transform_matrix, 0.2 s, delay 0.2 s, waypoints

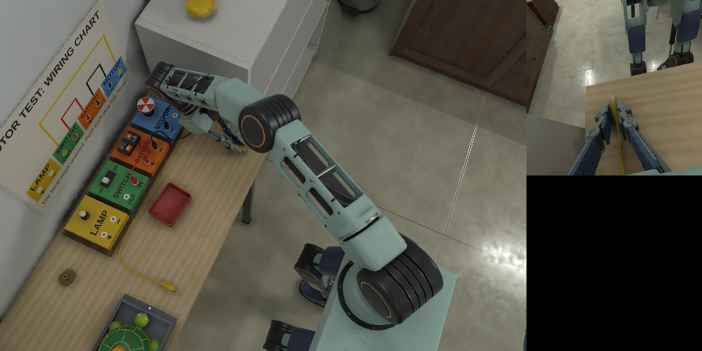R 464 -268 24, -65 -5 -76, -7 100 -1, 13. Base. Camera 237 203 1140, 10 -35 -93, -91 -40 5
matrix: -0.759 -0.066 -0.648 0.464 -0.041 0.998 -0.054 -0.268 0.650 -0.014 -0.760 0.024; gripper: 0.013
base: 0.000 0.000 0.000

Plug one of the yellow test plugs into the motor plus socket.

matrix: -0.760 -0.072 -0.646 0.464 -0.045 0.997 -0.058 -0.268 0.648 -0.015 -0.761 0.026; gripper: 0.001
